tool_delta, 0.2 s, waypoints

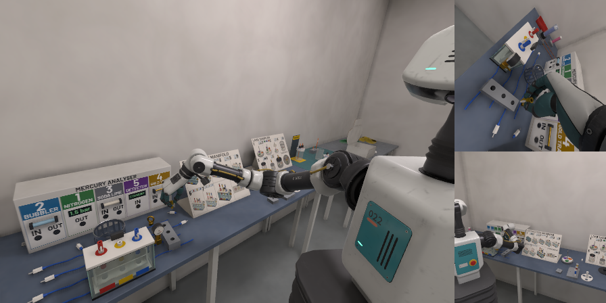R -195 505 760, -13 96 26, -81 6 -58, 5, tips 14 37 124, 24 57 125, 6 58 126, -10 43 56, -22 42 51. Base. Camera 685, 2 33 95, 100 -7 0

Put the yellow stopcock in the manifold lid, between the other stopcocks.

R500499500500500500495t501511497i499495498m500494497r500500500l501499500 B510513528
